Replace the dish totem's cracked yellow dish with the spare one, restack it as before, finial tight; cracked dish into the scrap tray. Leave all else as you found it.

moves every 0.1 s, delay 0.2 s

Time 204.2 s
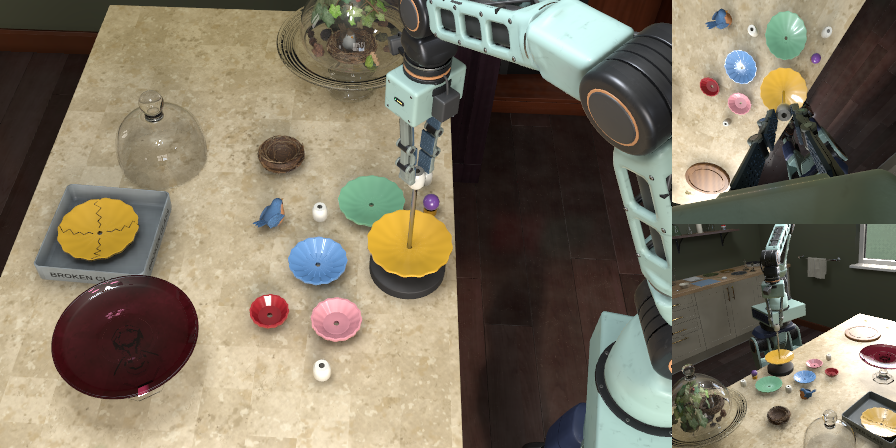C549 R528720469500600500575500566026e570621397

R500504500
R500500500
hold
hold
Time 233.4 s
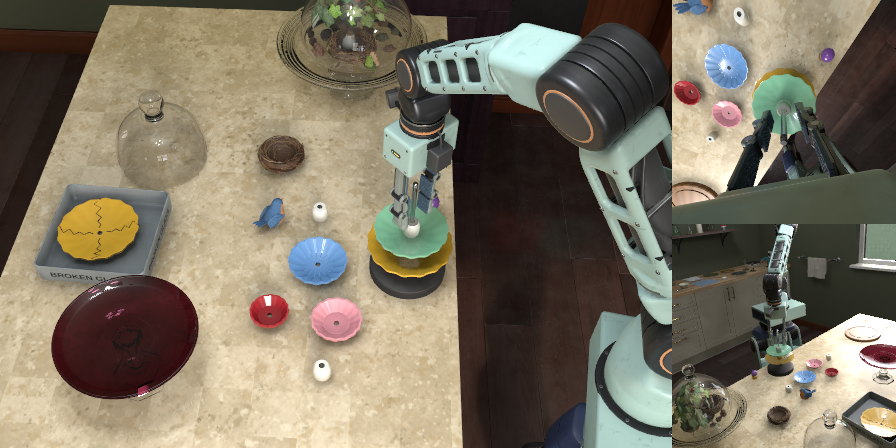C549 R528739469500600500575500566040e566623401

R486467500500500500540
R479482500499500499540
R470503501499500499540
R464519501500500500540
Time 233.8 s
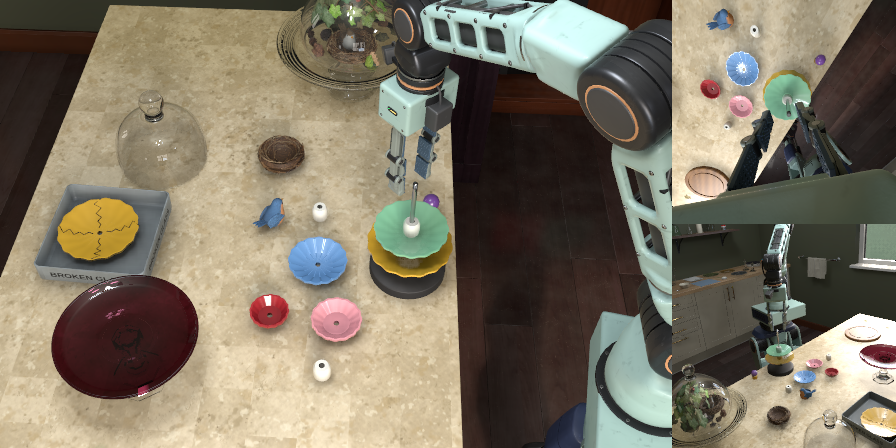C549 R523721469500600500575500566058e568622400

R463531501500500500540
R464538501500500500532
R464541501
R465542501
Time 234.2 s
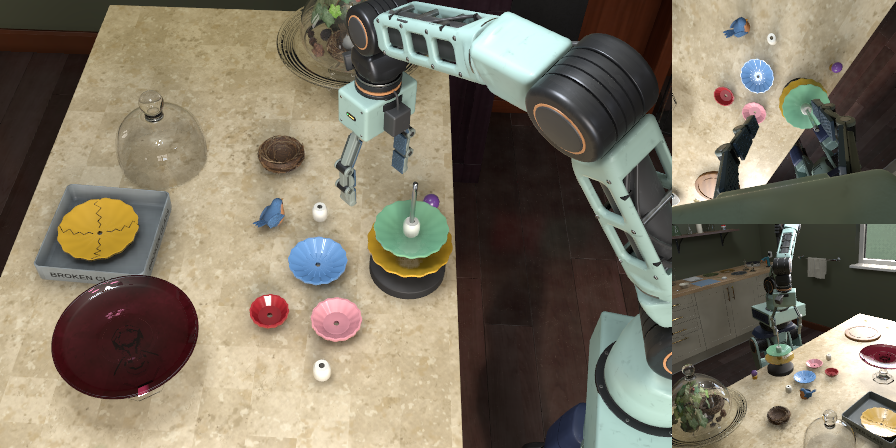C549 R507733469501600500575499566113e553631403

R469544501
R474546501e473527506
R482545500e478525505
R489541500e484520505
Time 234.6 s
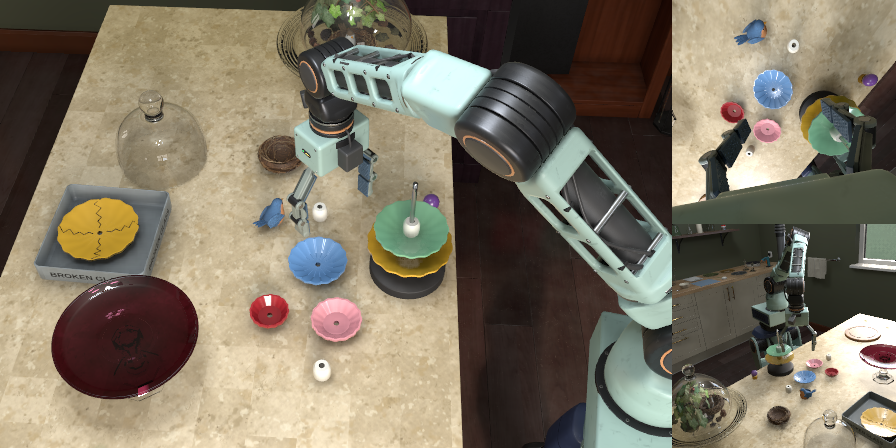C549 R494750469501600499575499566117e539644407

R495531501e490514504
R498520501
R500509500
R500502500501500501500
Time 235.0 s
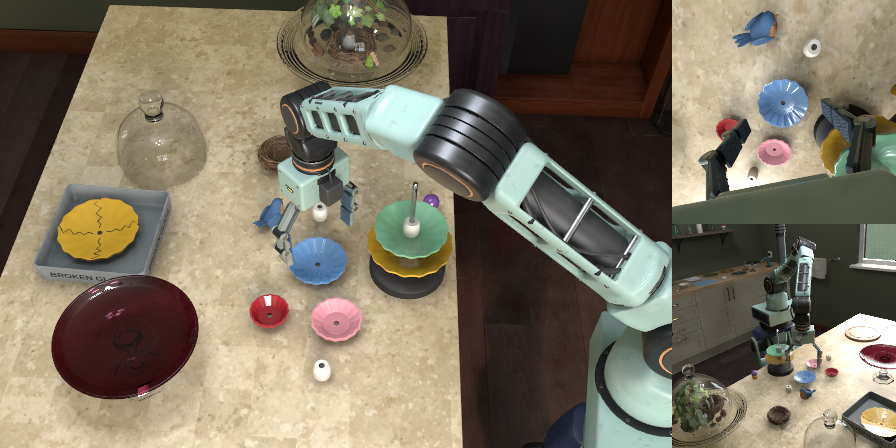C549 R490766469501600500575500566117e534651409

hold
hold
R501506500
R501513500
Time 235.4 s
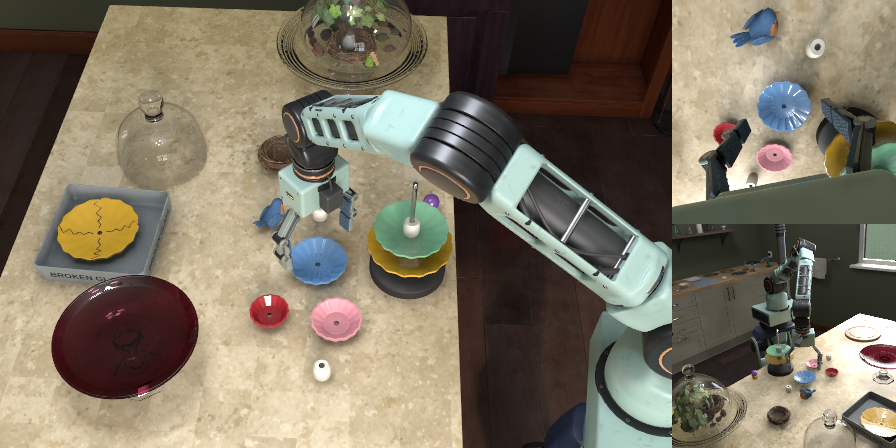C549 R490767469500600500575500566117e534651409

R500519500
R499521500
R500517500
R501511500
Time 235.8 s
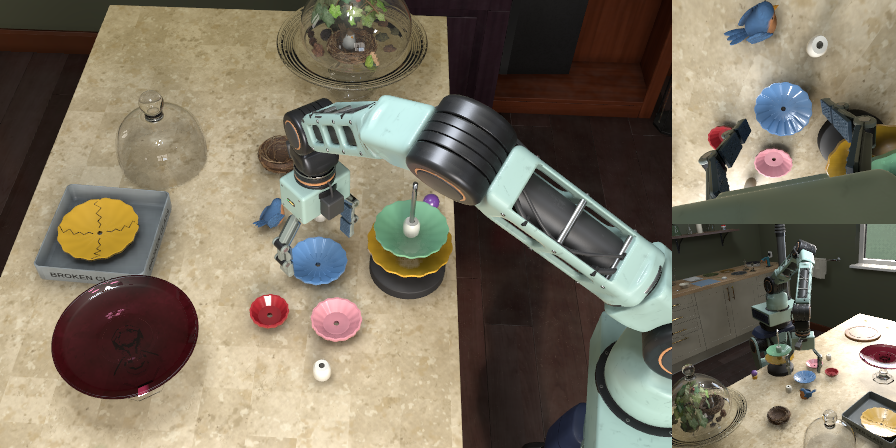C549 R490773469500600500575500566117e532654410

R500505500
R500502500
hold
R500500500500500500474
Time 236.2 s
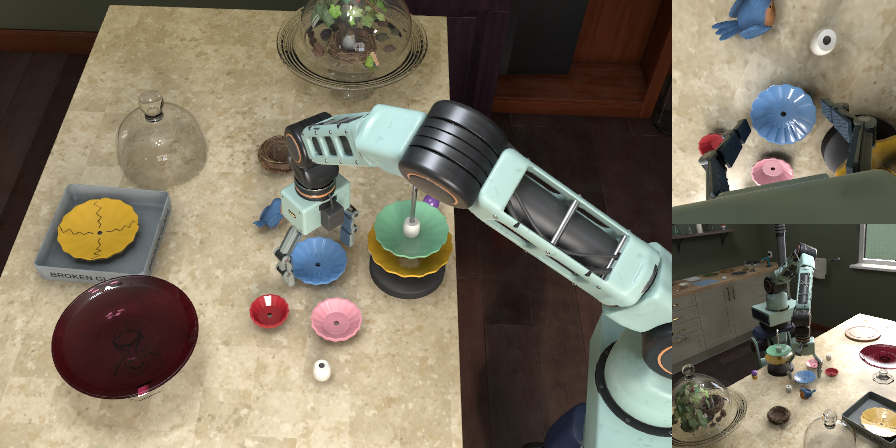C549 R490777469500600500575500566117e531656411

hold
hold
hold
hold
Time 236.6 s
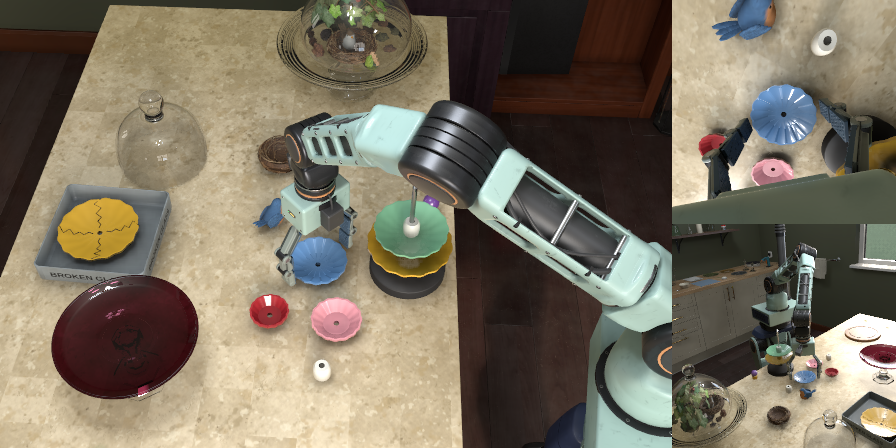C549 R490777469500600500575500566101e531656411

hold
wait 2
R500493500
R500484500
R500472500
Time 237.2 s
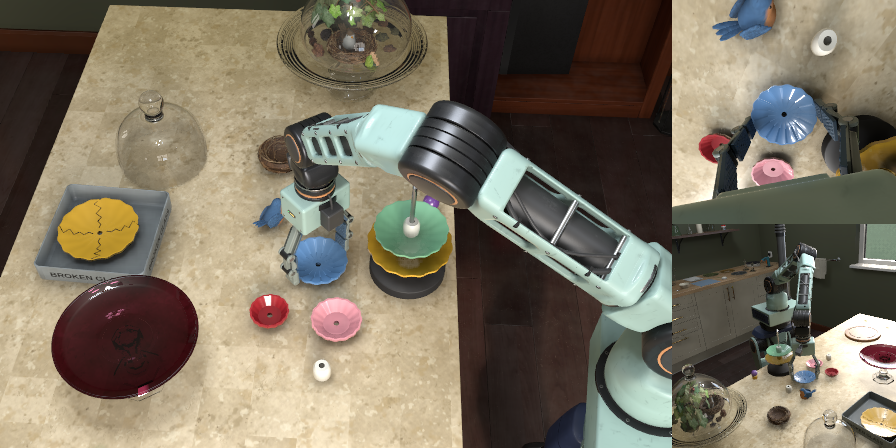C549 R490777469500600500575500566096e531655411

R500463500
R500456499
R500451499e513481490
R504449500e515481491
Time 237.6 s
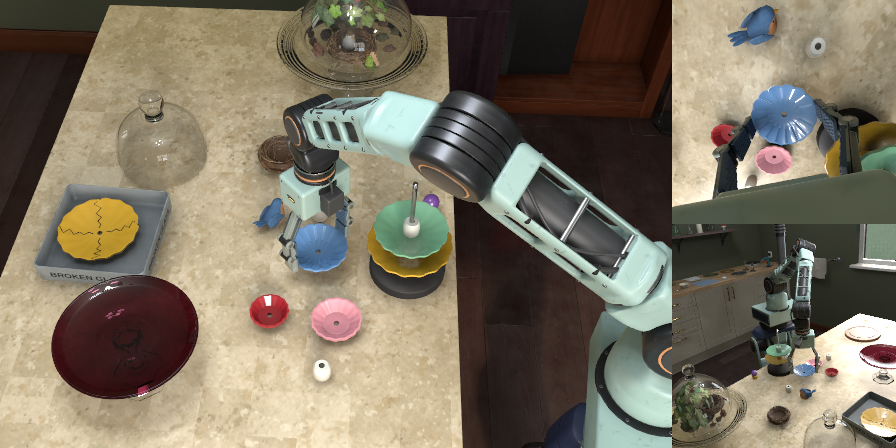C549 R490764469500600501575500566096e536648408

R508451500e517480493
R515453500e520479494
R521455500
R529460500
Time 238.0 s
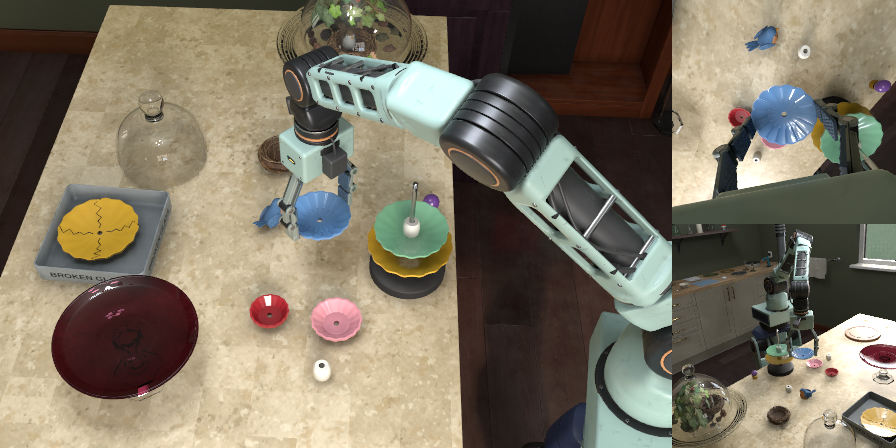C549 R493742469500600501575500566096e544638404

R536465499
R541472499
R543478499
R541484499
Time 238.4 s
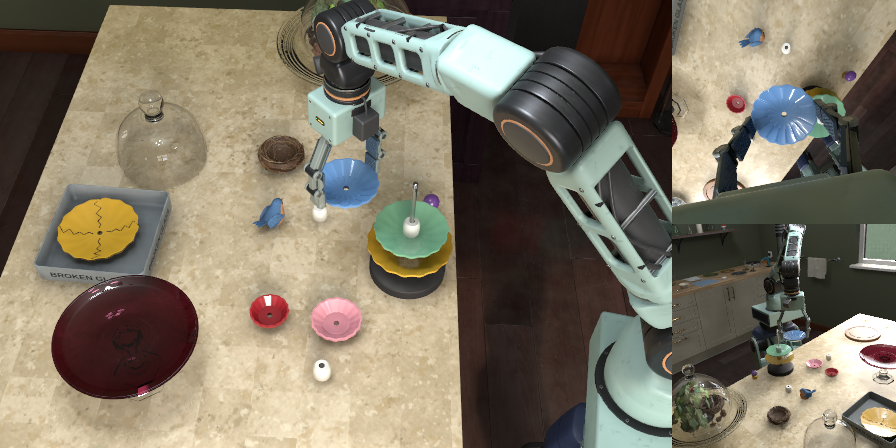C549 R506725469499600501575500566096e558627401

R537489499
R529494500
R521499500
R512505500
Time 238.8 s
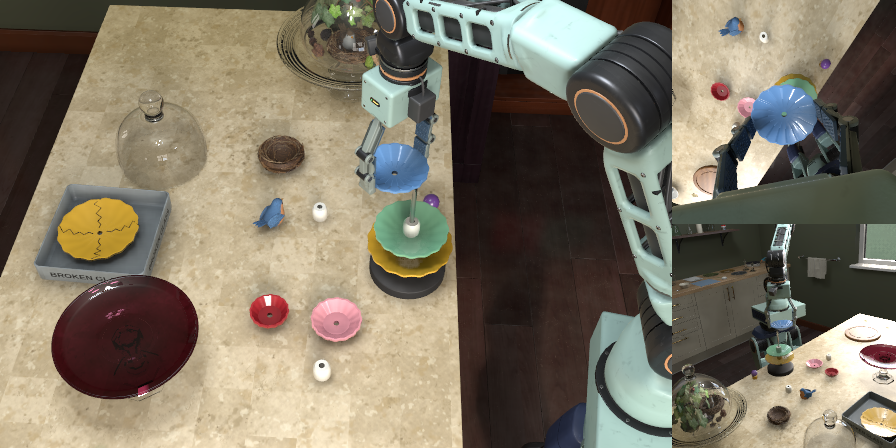C549 R525719469499600501575500566096e571621399

R505508500
R502506500
R500502500
hold
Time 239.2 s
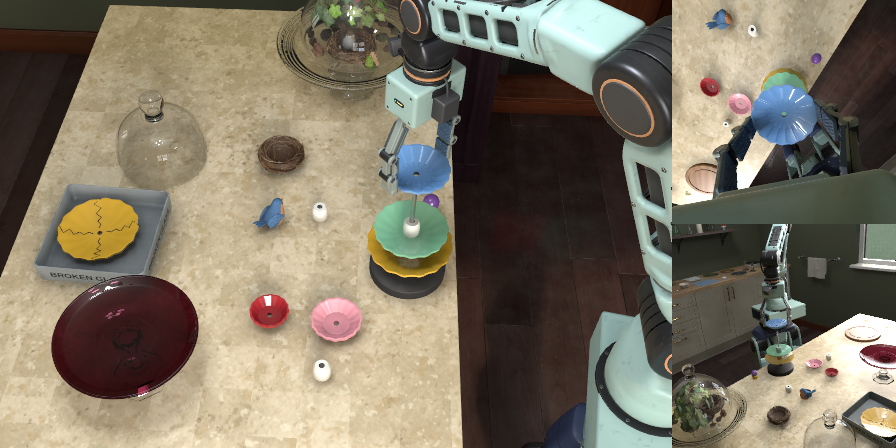C549 R528721469500600500575500566096e573620399

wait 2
R500500500
R500501500
R500503500
R500504500
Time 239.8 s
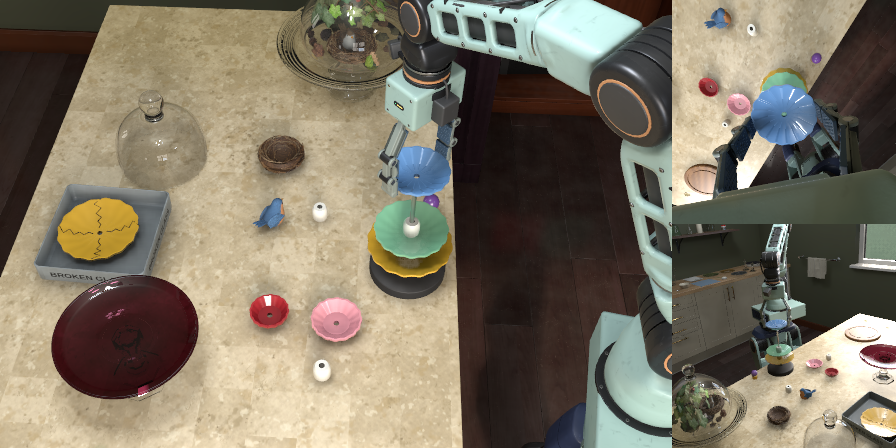C549 R528721469500600500575500566096e573620400

R500504500
R500504500
R500504500
R500504500
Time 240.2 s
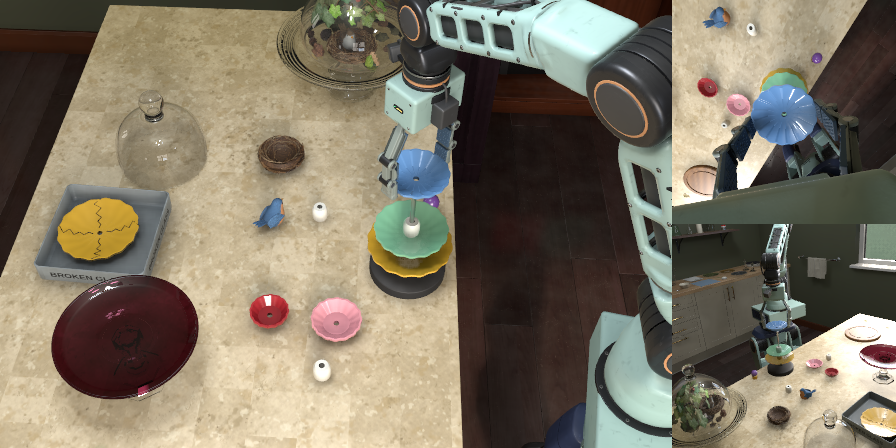C549 R528723469500600500575500566096e572621400

R501504500
R501505500
R500505500
R500504500
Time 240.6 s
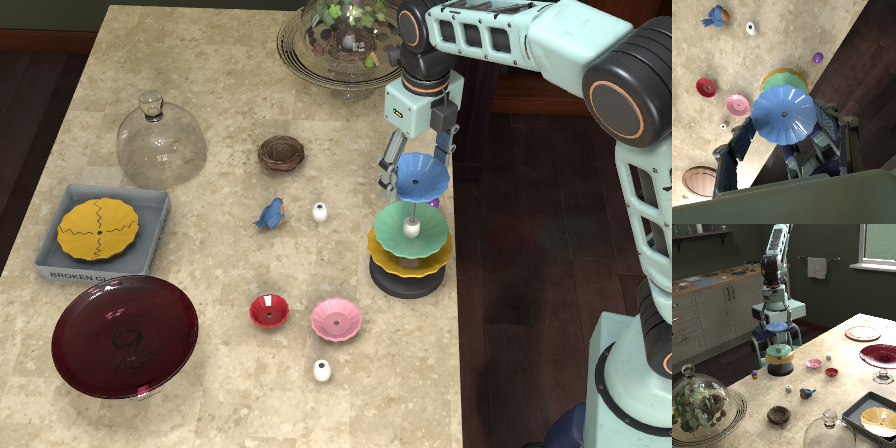C549 R528725469500600500575500566096e571621400

R500503500
R500502500
hold
hold
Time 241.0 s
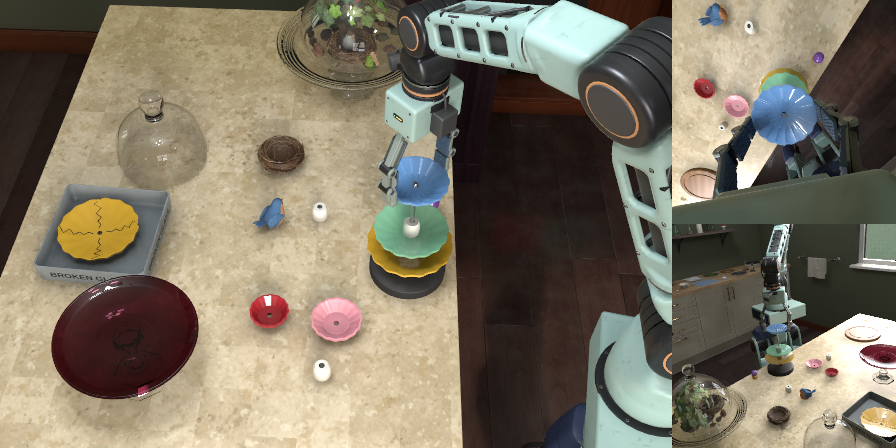C549 R528727469500600500575500566096e570621400

hold
R500506500e493502499
R500515500
R500524500
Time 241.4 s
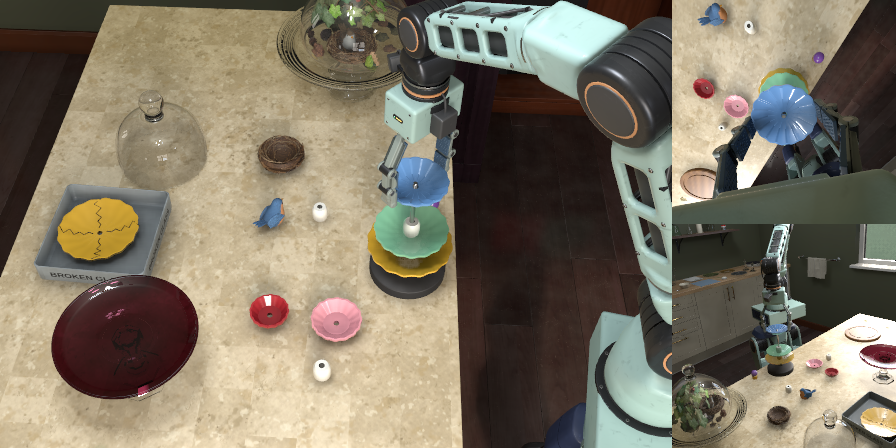C549 R528729469500600500575500566096e569622400

R500530500
R500529500
R500525500
R500518500
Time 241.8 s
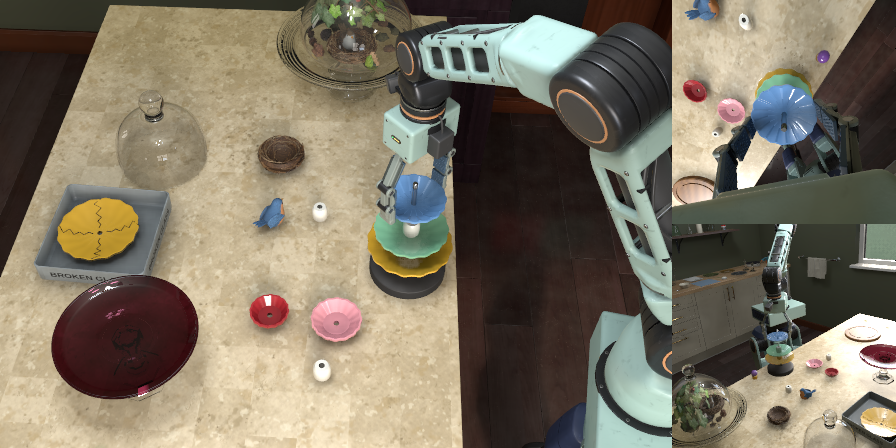C549 R528742469500600500575500566096e563625402

R501512500
R501506500
hold
hold
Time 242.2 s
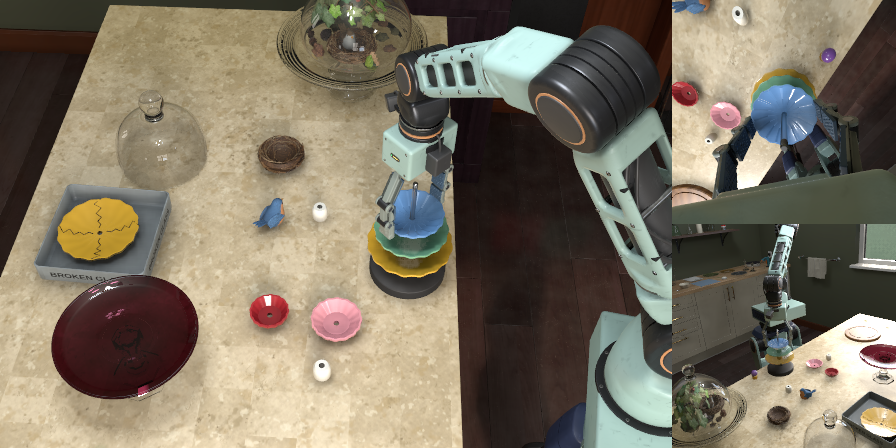C549 R528746469500600500575500566096e560626404

R500501500500500500517
hold
hold
hold
hold
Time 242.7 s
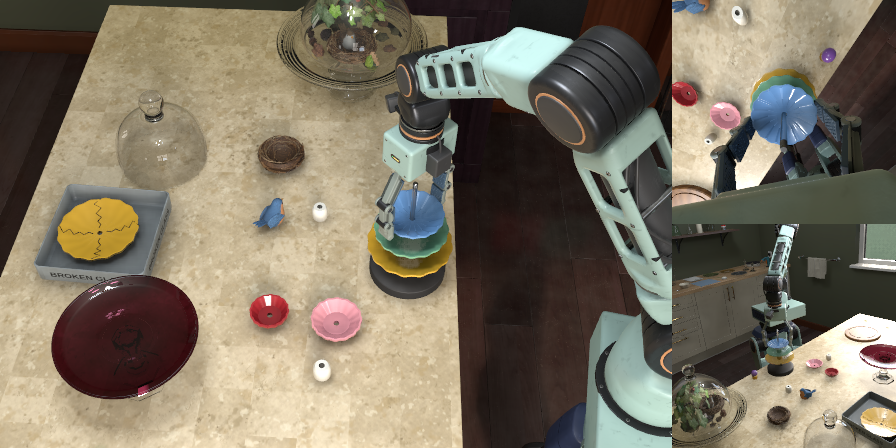C549 R528746469500600500575500566111e560627404

hold
R500494500
R500484500
R500471500
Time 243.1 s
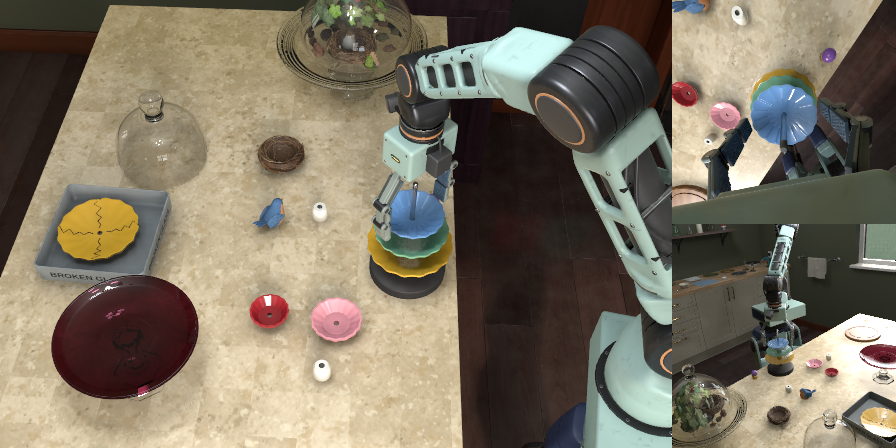C549 R528745469500600500575500566113e561626404

R499458500
R498452497499500500460
R496452494499500500460
R492461489500500499460
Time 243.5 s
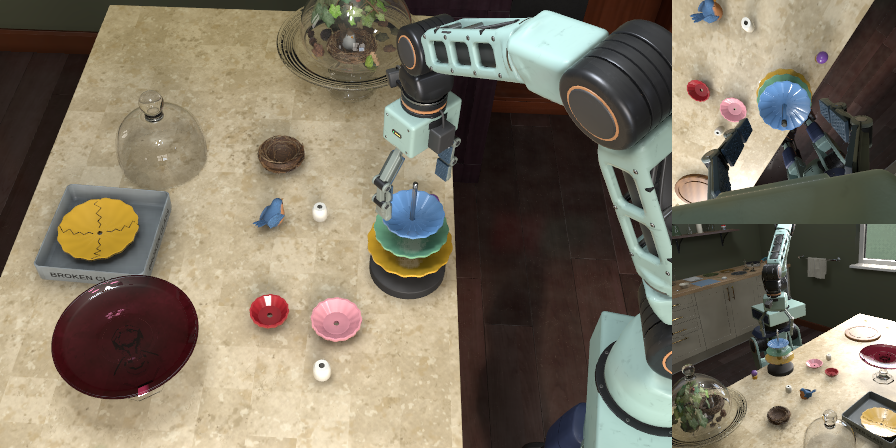C549 R528729469500600500575500566113e569622400

R488475482500500499460
R483494475499500500460
R479513469499500500461
R476526466e489504488
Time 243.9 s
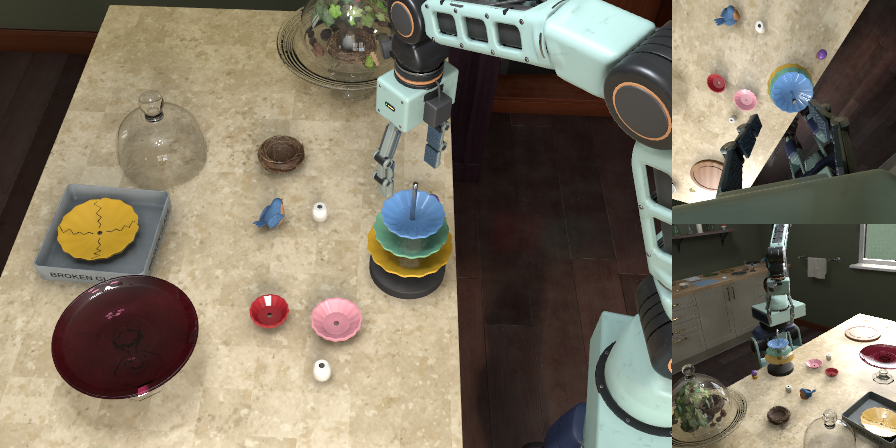C549 R523717461500600500575500566068e576619397

R476533465e484506487
R477536466
R478537467
R478537467
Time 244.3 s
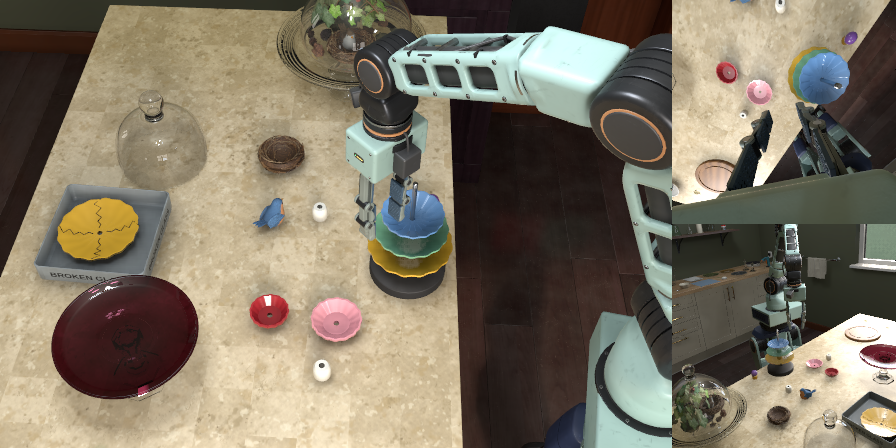C549 R513731446501600500575500566044e569621392

R478537467
R478536467
R478536467
R478535469
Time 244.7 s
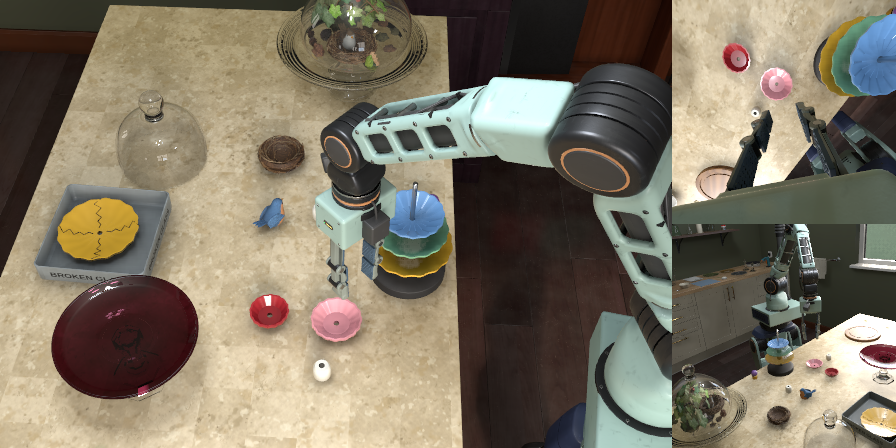C549 R503747431501600500575499566044e559626387

R480532471
R485525476500500501500
R490518483
R494510491
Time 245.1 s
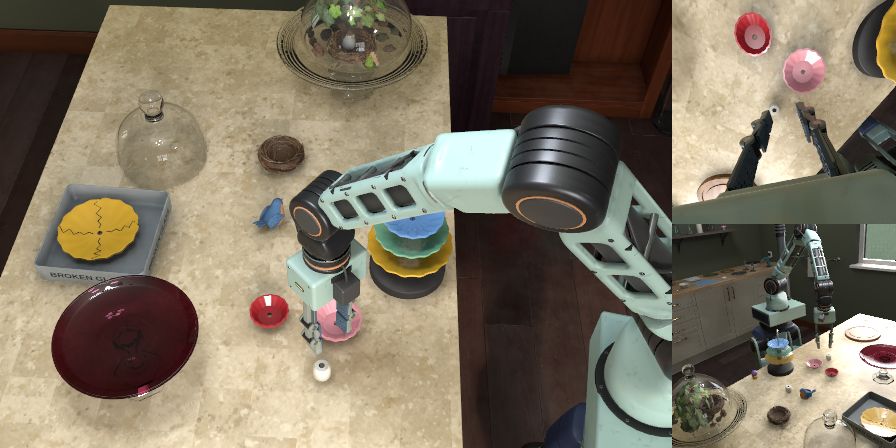C549 R495761419501600500575499566044e549633382

hold
hold
hold
hold
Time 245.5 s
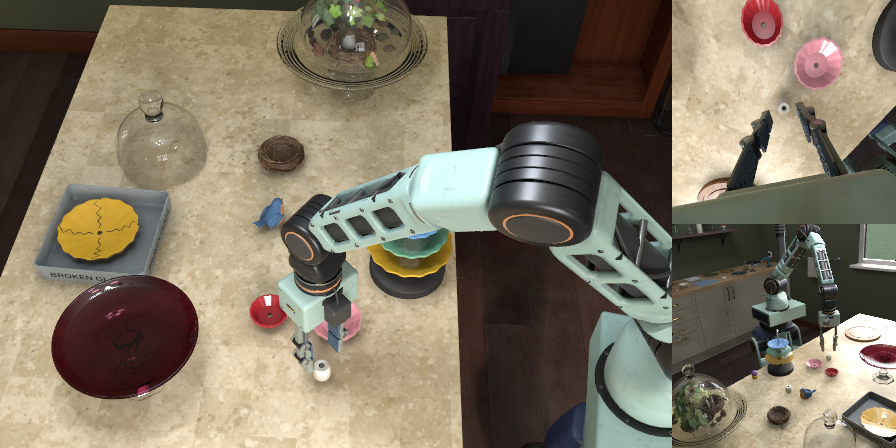C549 R493764416500600500575500566044e548635381

R500506500
R500513500
R500519500
R500521500
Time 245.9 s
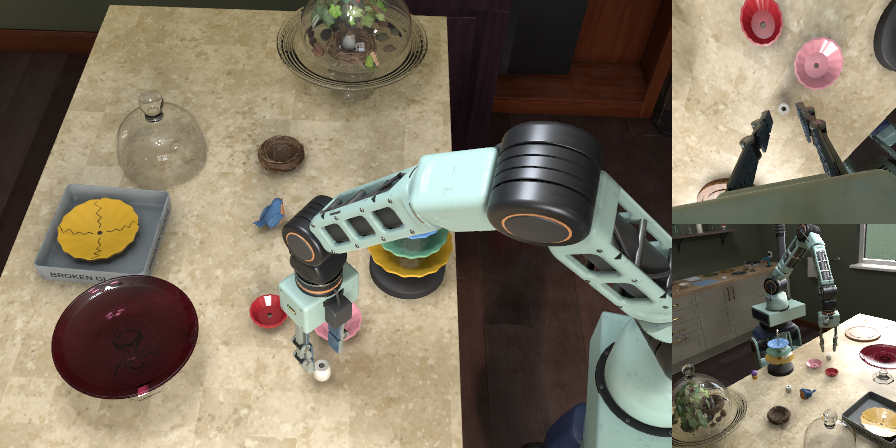C549 R493768416500600500575500566044e546636381

R500517500
R500511500
R501505500
hold
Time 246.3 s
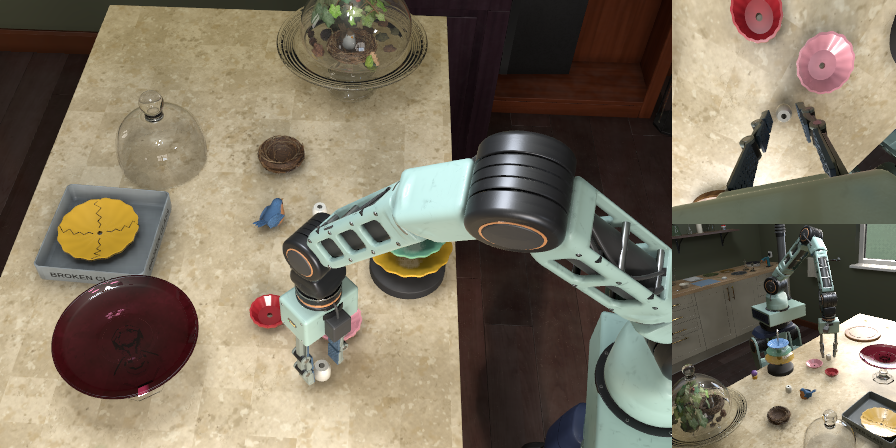C549 R493774416500600500575500566044e542639382

hold
R500500500500500500476
hold
hold
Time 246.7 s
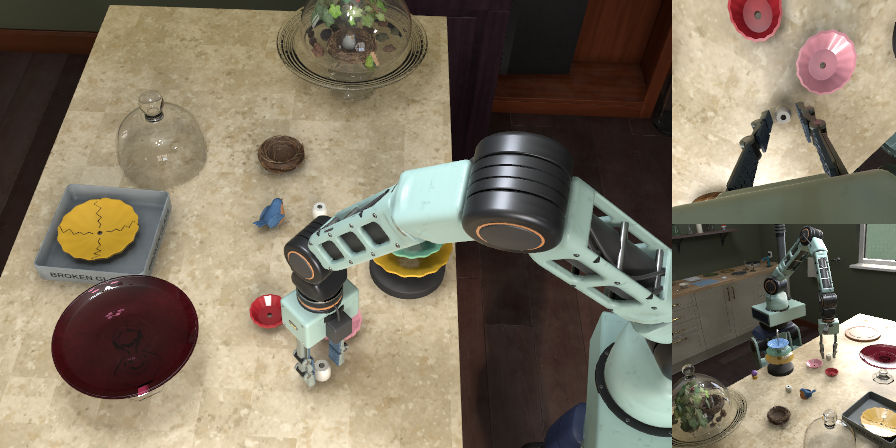C549 R494774416500600500575500566042e542639382

hold
hold
hold
hold
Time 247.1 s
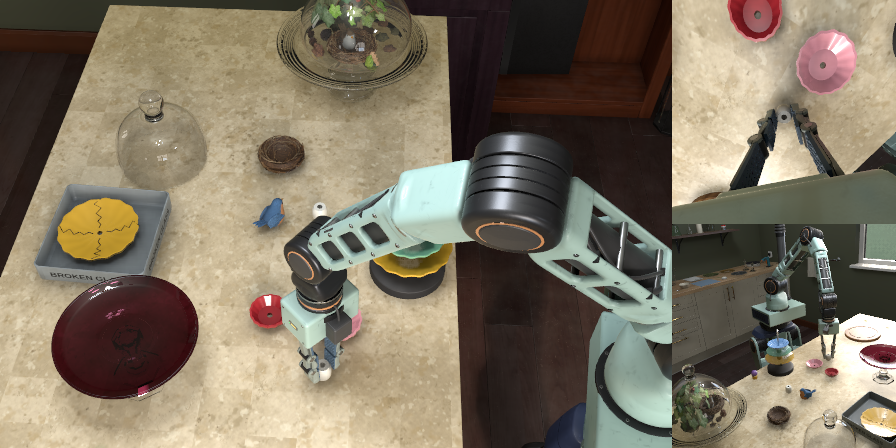C549 R494774416500600500575500566026e542639382

hold
R500492500e503497495
R502483503
R507475510
R513471520
R518467528
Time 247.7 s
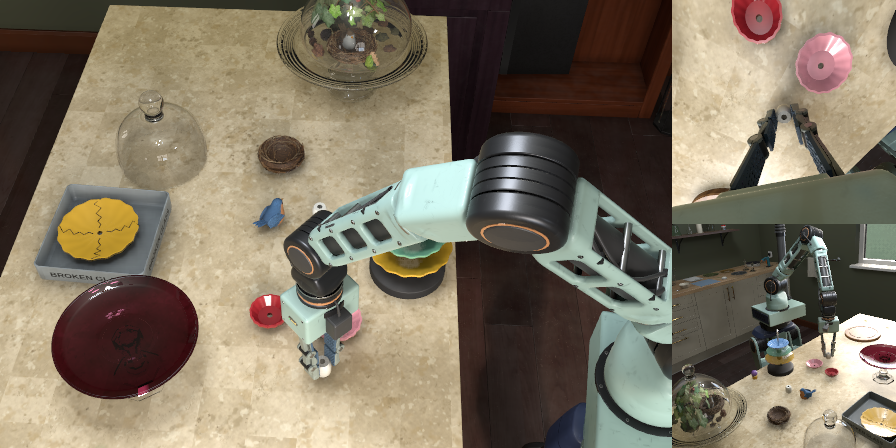C549 R494769417500600500575500566026e546636382

R522465532
R524465534
R523465534
R522464534
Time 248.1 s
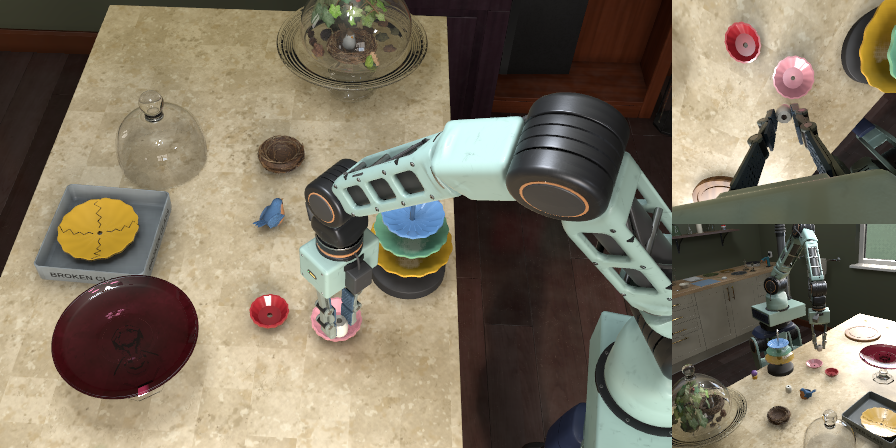C549 R504753432499600500575501566026e556628388

R523464535
R523465535
R523465534
R522465533
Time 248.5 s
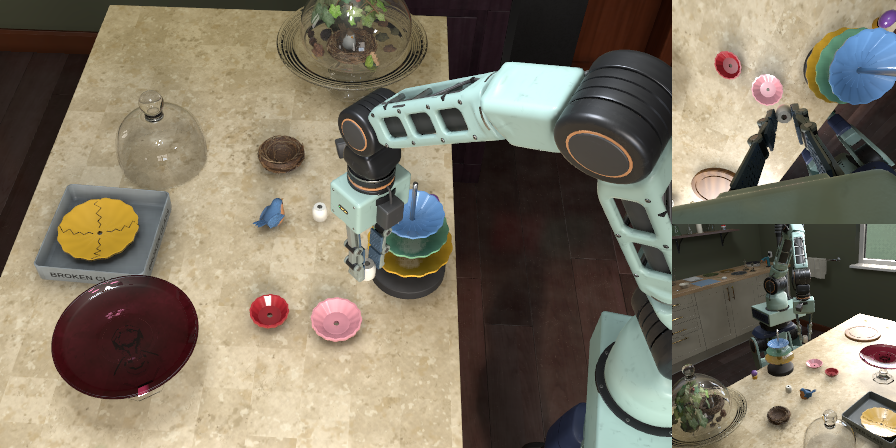C549 R513739445499600500575501566026e567622393

R522466533
R520469530
R517473526
R513481520e501501503
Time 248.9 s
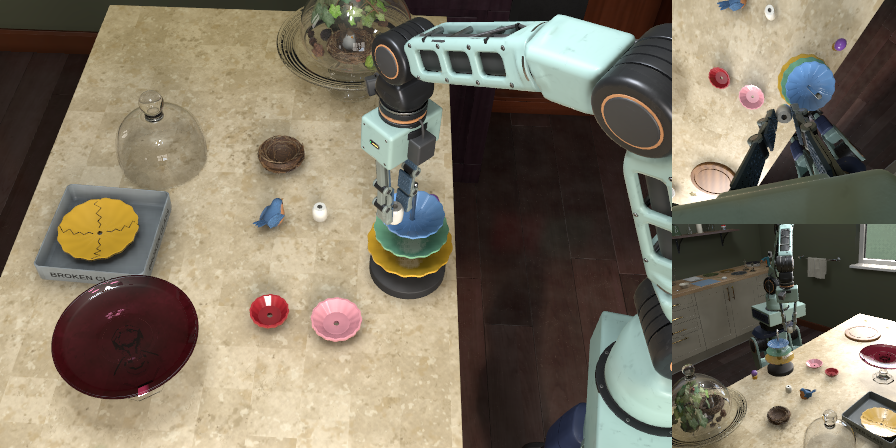C549 R522723460500600500575500566026e574619397

R510488516
R506499509
R503506505
R501506502
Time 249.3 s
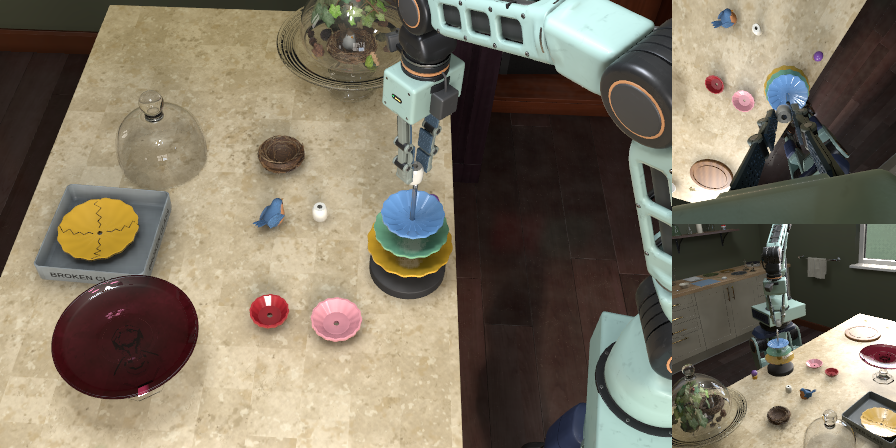C549 R528716468500600500575500566026e574620399

hold
hold
R500501500
R500502500
R500503500
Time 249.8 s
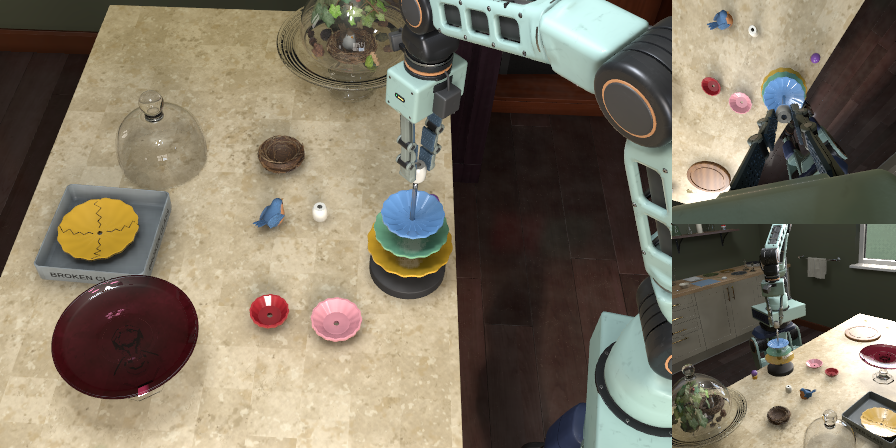C549 R529718469500600500575500566026e573620399

R500504500
R500504500
R500504500
R500505500
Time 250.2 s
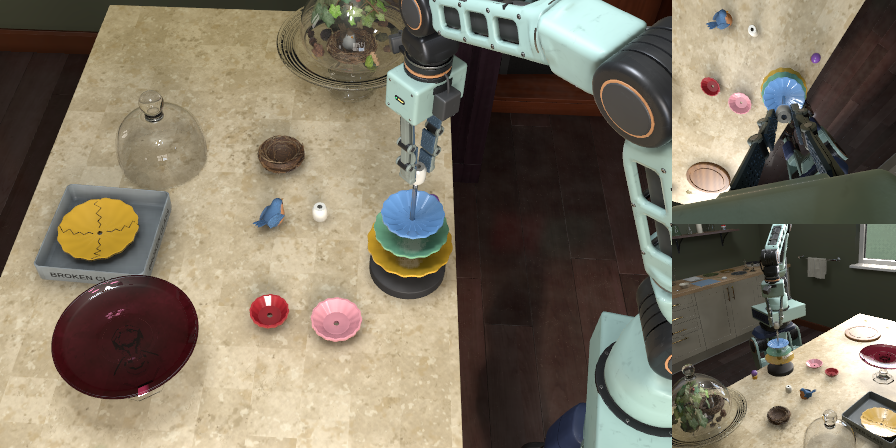C549 R528719469500600500575500566026e573620399

R500505500
R500504500
R500504500
R500505500
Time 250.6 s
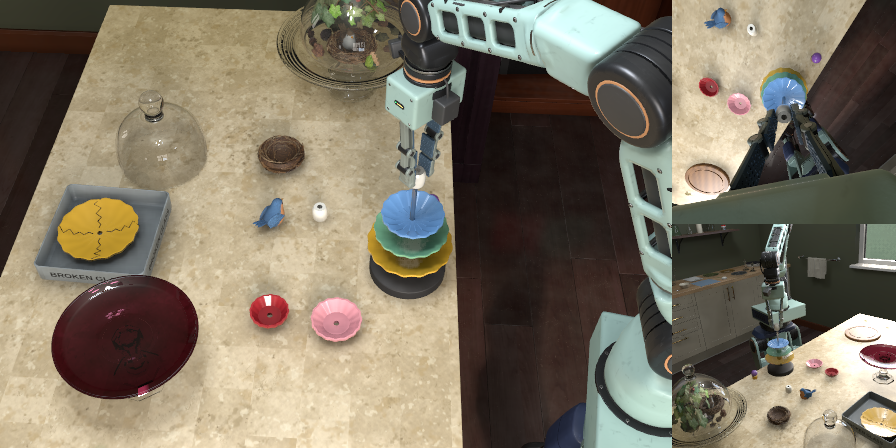C549 R528721469500600500575500566026e572621399

R500505500
R500504500
R500500500
hold
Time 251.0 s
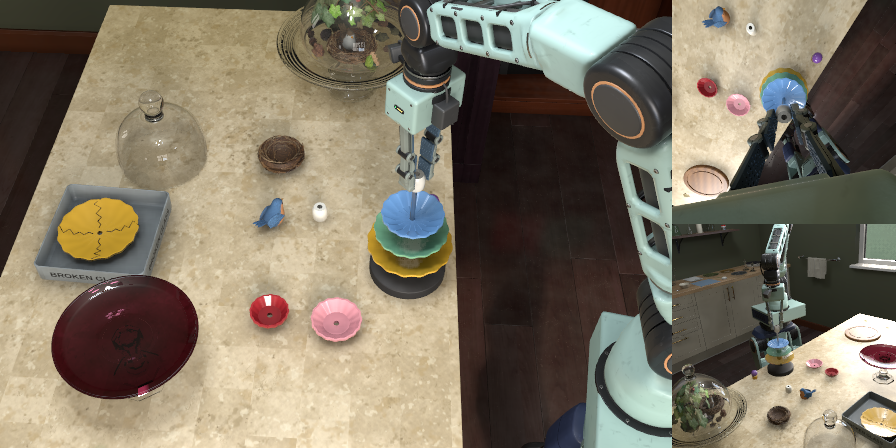C549 R529723469500600500575500566026e571621400

hold
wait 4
R499500500
R498501500
R499501499
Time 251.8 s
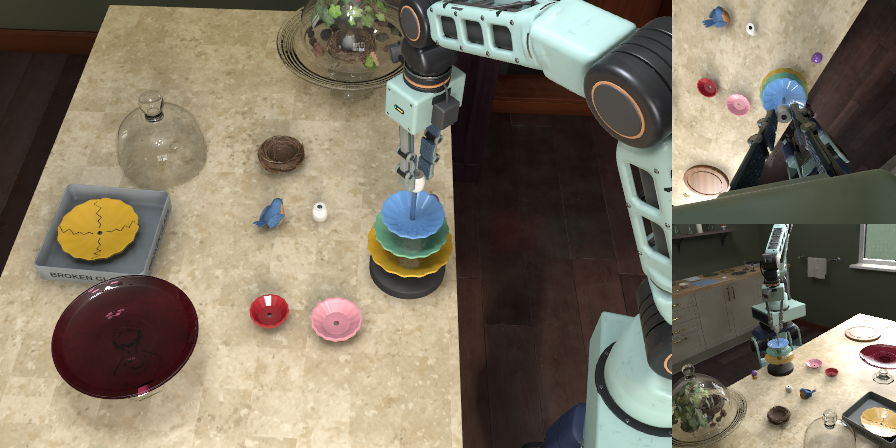C549 R528723469500600500575500566026e571621400

R500500498
R501500498
R502500499
R502500500
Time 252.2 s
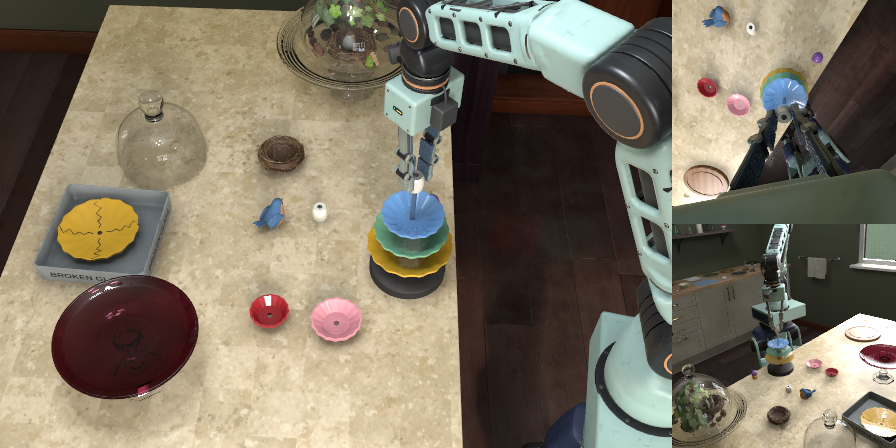C549 R528723469500600500575500566026e572621399

R502500502
R501500502
R500500502
R500500501
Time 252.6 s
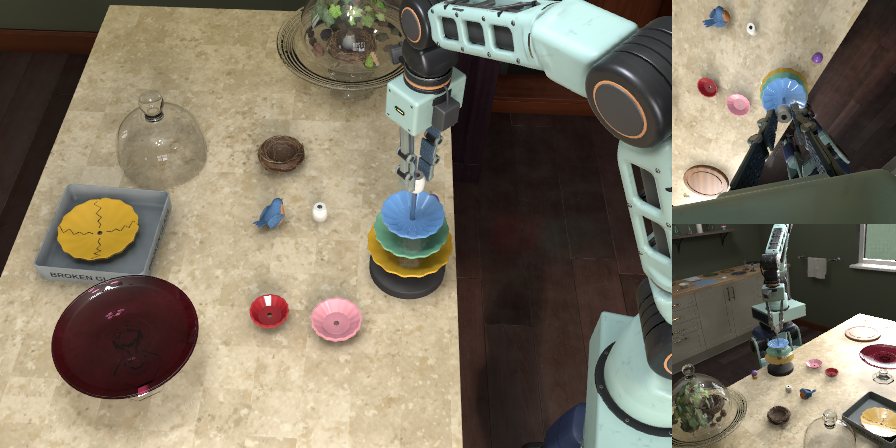C549 R529723469500600500575500566026e571621400

R500500499
hold
hold
hold
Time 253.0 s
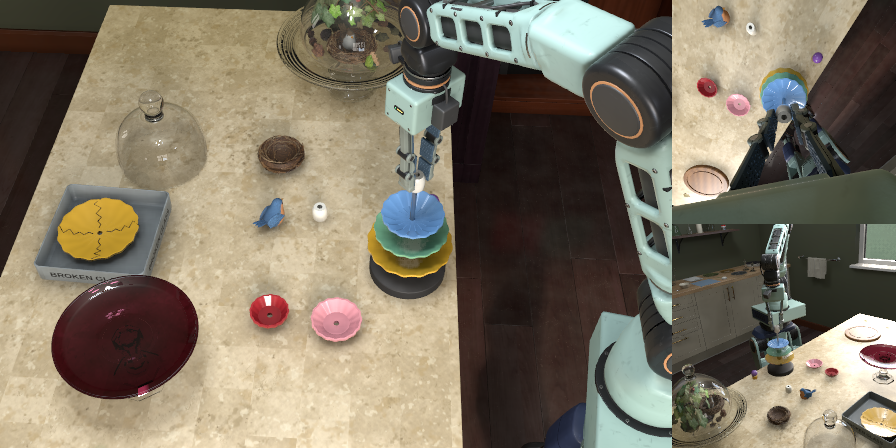C549 R529723469500600500575500566026e571621400

R500506500
R500514500
R500523500
R500528500
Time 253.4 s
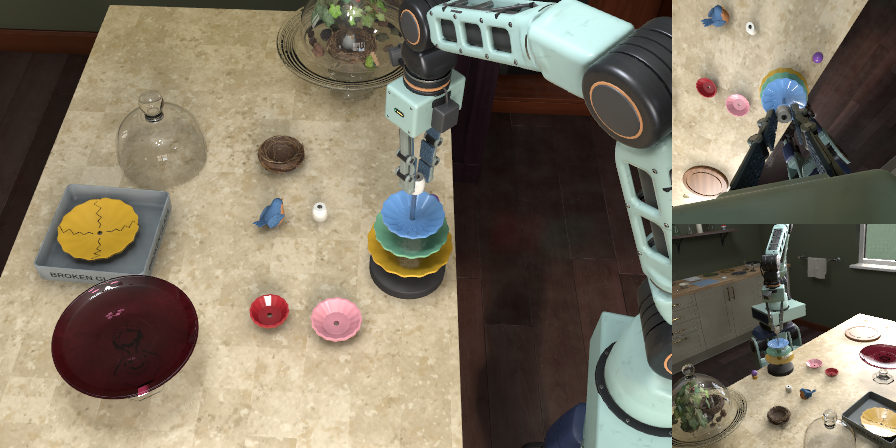C549 R528728469500600500575500566026e570621400

R500528501
R500524500
R500518500
R500512500
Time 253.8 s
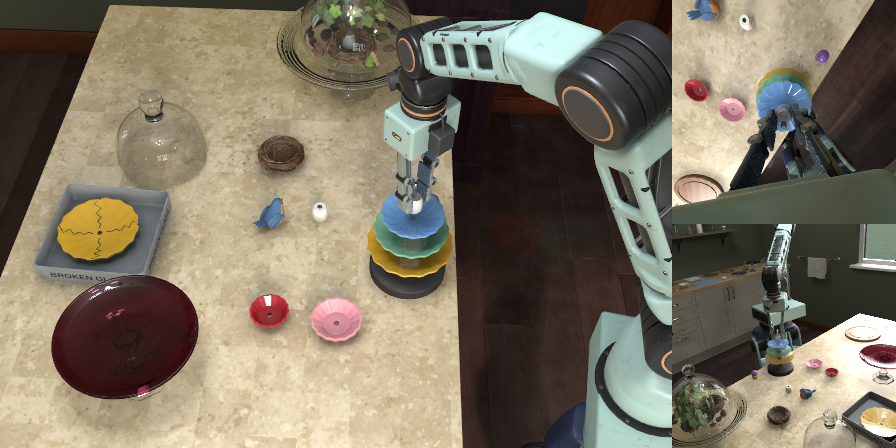C549 R528738469500600500575500566026e564624402

hold
R500501500
hold
hold
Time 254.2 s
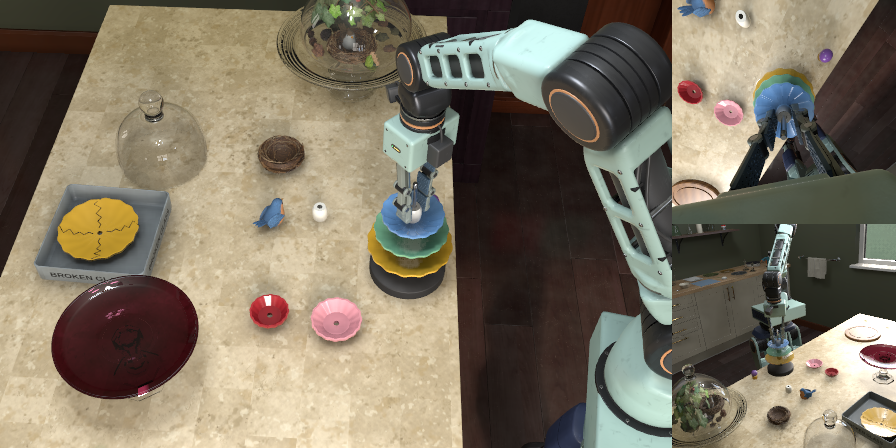C549 R528741469500600500575500566026e563625403

R500500500500500500514
hold
hold
hold
hold
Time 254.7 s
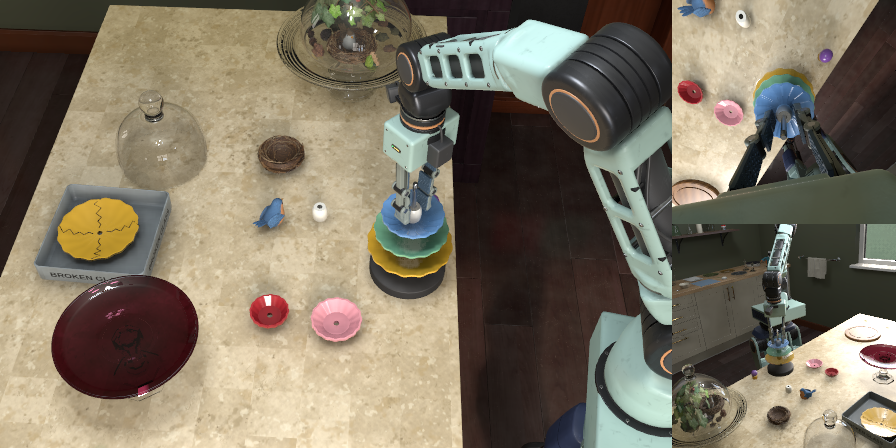C549 R528741469500600500575500566040e563625403

hold
R500495500
R500485500
R499471499
R497459498
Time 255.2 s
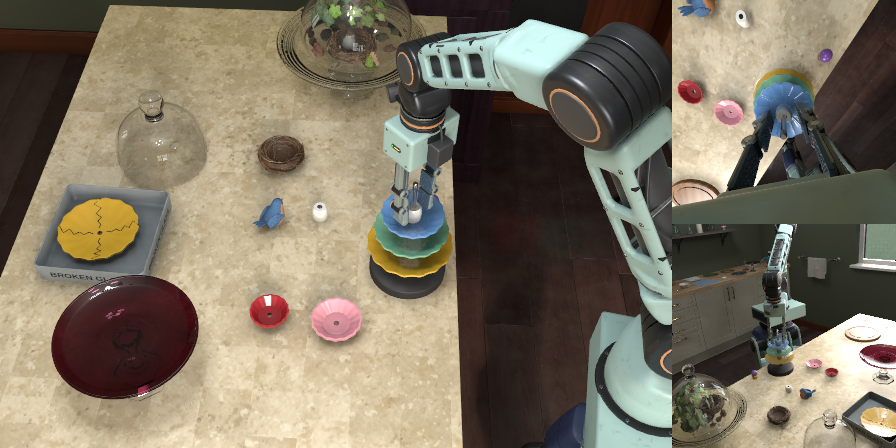C549 R528740469500600500575500566040e565624402

R493455493
R488459488
R481471481500500499540
R473486475500500500540
